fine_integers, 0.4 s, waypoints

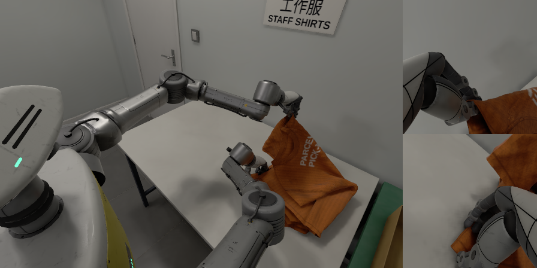R 731 159 18, 1 -7 -100, 100 1 1, 41, tips 14 22 134, 24 80 135, 6 79 135, -11 81 131. L 888 155 317, 37 0 -93, -93 -1 -37, 0, tips 17 -43 134, 26 -55 136, 7 -53 136, -11 -51 131. Base. Camera 193 -257 792, 39 67 -63, 86 -51 -2
73145,15922,1818,21771,21907,-667,4108,1391,2213,13393,2441,7958,13529,635,7924,13518,-1096,8072,13094,88756,15453,31679,-20200,20056,-3852,0,1731,-4308,13417,2606,-5498,13601,701,-5262,13614,-1136,-5129,13136,0,0,0

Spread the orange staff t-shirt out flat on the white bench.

73104,15911,1571,21790,21928,-696,3339,1491,2611,13393,2441,7558,13528,692,7435,13521,-1095,7670,13094,88779,15469,31669,-20202,20059,-3840,11,2227,-8285,11311,1827,-2920,12277,505,-3923,12837,-1137,-5210,13138,-17,0,0
